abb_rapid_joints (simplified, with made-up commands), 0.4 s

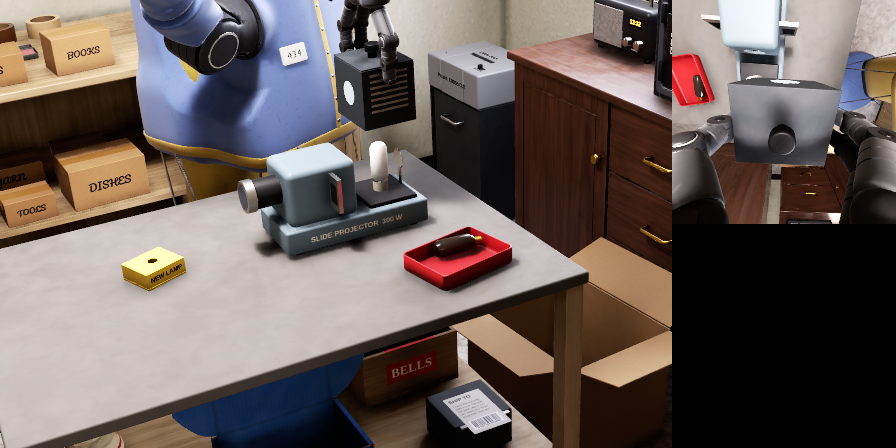R joints -20 139 47 120 -74 46 0, 579 -278 269, 0 1 -100, -91 41 1, 111, tips 0 -69 177, 15 65 178, -15 65 178. Torso joints 459. Camera 1771 -1644 824, -63 65 -43, 74 66 -8
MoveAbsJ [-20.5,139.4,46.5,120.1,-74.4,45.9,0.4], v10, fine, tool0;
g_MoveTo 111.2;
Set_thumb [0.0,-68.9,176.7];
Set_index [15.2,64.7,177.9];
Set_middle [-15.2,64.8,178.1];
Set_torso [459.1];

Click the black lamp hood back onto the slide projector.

MoveAbsJ [-19.1,140.9,37.9,114.2,-72.9,45.2,-8.9], v200, fine, tool0;
g_MoveTo 96.5;
Set_thumb [0.0,-30.8,174.3];
Set_index [15.2,33.6,176.0];
Set_middle [-15.2,32.7,176.1];
